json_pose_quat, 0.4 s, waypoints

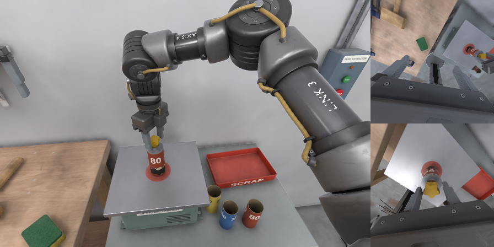R 571 -102 354, 0 0 -100, 60 -80 0, 51. L 568 211 582, 0 0 -100, 0 -100 0, 110. Base. Camera 131 -32 754, 74 -30 -61, -37 -93 0
{"right": {"position": [0.571, -0.102, 0.354], "rotation": [0.001, 0.948, 0.318, 0.000], "gripper": 0.051}, "left": {"position": [0.568, 0.211, 0.582], "rotation": [0.000, -1.000, 0.000, -0.001], "gripper": 0.110}, "base": [0.000, 0.000, 0.000]}

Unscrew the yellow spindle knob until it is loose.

{"right": {"position": [0.572, -0.102, 0.354], "rotation": [0.001, 0.998, 0.059, 0.000]}}
